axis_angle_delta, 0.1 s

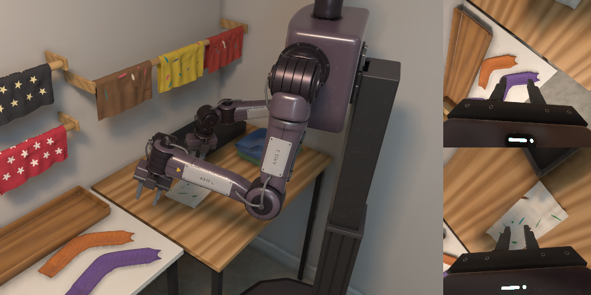R 468 -108 902, 22 2 -98, -70 -69 -17, 28. L 475 247 991, 30 7 -95, -93 -19 -31, 44. Base. Camera -69 1097 1822, 28 -79 -54, -93 -36 3

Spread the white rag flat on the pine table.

right position: 0.0 0.1 -0.1; rotation: -0.31 -0.08 0.95 0.8
left position: 0.0 0.1 0.0
base: 0.0 0.0 0.0
